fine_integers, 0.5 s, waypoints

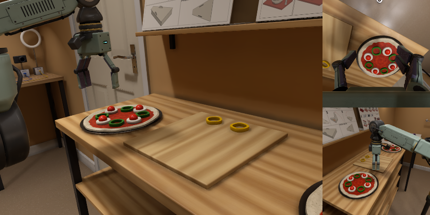R 456 383 154, 0 1 -100, -66 75 0, 101. Base. Camera 344 -388 300, 35 89 -29, 92 -38 -8
45560,38303,15433,-11050,29348,80,10055,0,0,0

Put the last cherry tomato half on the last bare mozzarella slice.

44758,38077,15737,-11066,29428,16,12000,-6,-4,0
